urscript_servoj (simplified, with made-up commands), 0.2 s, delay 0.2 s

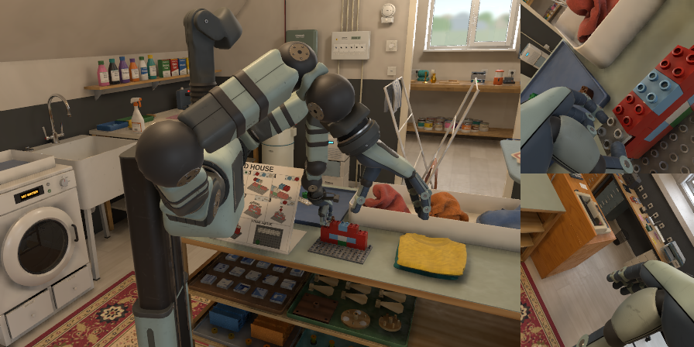R joints 170 59 50 103 84 -20 -53, 436 -357 441, 0 0 -100, 100 0 0, 81, tips 13 -10 103, 18 89 104, 3 90 105, -11 90 102. L joints 126 3 -12 131 18 25 67, 374 363 71, 5 -12 -99, -36 -93 9, 17, tips 14 -19 91, 14 -58 92, 6 -38 54, -8 -35 48. Torso joints 794. Base. Camera 311 -975 701, -12 94 -31, 99 12 -2
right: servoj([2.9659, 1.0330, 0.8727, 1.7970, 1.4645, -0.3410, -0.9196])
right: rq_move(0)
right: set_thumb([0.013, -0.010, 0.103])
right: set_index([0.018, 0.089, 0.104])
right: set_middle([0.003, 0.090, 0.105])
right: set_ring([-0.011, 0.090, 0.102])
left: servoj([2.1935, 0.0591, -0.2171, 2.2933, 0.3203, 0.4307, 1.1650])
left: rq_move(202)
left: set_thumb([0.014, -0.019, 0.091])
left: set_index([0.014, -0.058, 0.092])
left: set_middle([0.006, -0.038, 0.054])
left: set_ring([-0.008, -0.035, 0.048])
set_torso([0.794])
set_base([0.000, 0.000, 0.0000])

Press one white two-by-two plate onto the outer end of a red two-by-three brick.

left: servoj([2.1916, 0.0650, -0.2217, 2.2907, 0.3156, 0.4367, 1.1492])
left: rq_move(250)
left: set_thumb([0.014, -0.021, 0.089])
left: set_index([0.015, -0.053, 0.090])
set_base([0.000, 0.000, -0.0001])
